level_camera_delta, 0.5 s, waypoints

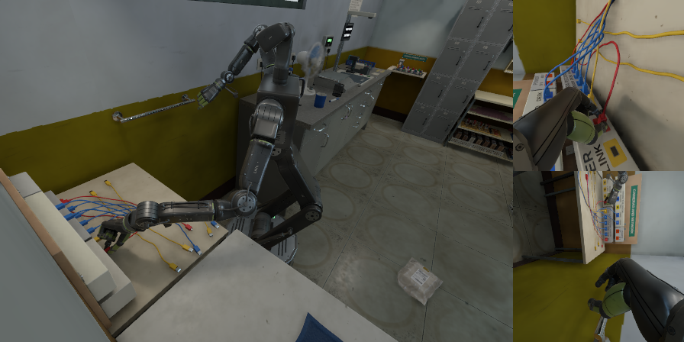R -272 516 1279, -66 73 15, -22 1 -98, 13, tips 15 27 125, 15 67 125, 6 44 74, -10 40 66, -22 39 59. L -431 708 464, -44 73 -52, 69 -9 -71, 0, tips 18 -37 123, 16 -61 125, 7 -45 63, -10 -43 56, -22 -42 51. Base. Camera 763, 5 59 80, 100 -9 0

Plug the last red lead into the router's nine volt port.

R499500499500500500499t500500500i500500500m500500500r500500500l500500500 L501501497505489507499t501470485i507534482m500499499r500500500l500500500 B500500500
